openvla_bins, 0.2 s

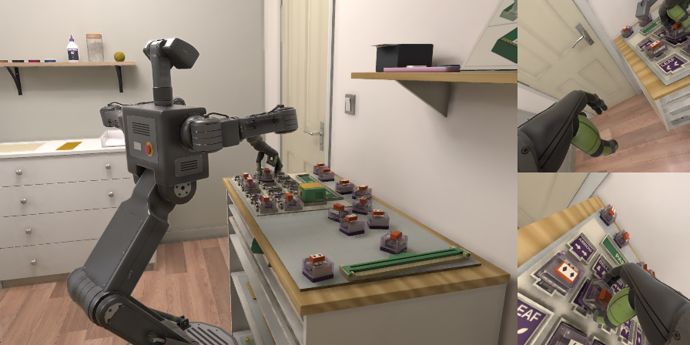R 39 3 1715, -3 100 -2, 97 3 25, 47, tips 16 17 124, 24 78 125, 6 78 125, -10 43 56, -22 42 51. L -266 -132 1931, 2 97 24, -92 11 -37, 60, tips 15 -9 125, 24 -84 125, 7 -84 126, -10 -41 66, -21 -39 59. Base. Camera 1339, -1 -97 -24

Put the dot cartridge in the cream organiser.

126 131 130 122 130 117 85 128 128 128 128 128 128 128 128 128 128 128 128 128 128 128 128 128 128 128 128 128 159 128 128 128 128 128 128 128 128 128 128 128 128 128 128 128 128 128 128
